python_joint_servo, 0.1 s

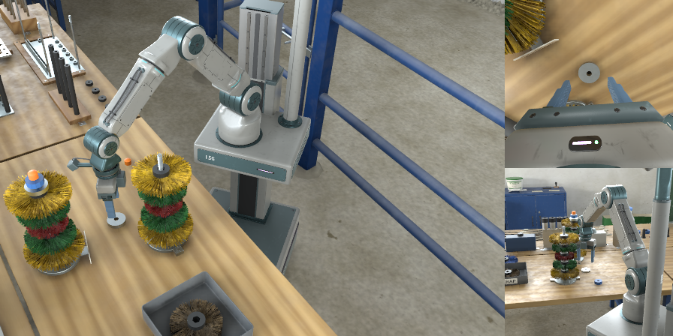R joints 23 34 0 93 0 53 -135, 561 -212 875, -1 1 -100, -93 -37 1, 71. Torso joints 441. Base. Camera 1478 436 1944, -73 -20 -65, -30 95 5
arm.servo_j([0.394, 0.602, -0.008, 1.629, 0.007, 0.921, -2.358])
arm.gripper.move(0.071)
torso.move(0.441)
base.move(0.000, 0.000, 0.000)

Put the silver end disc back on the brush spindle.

arm.servo_j([0.389, 0.626, -0.017, 1.640, 0.016, 0.887, -2.366])
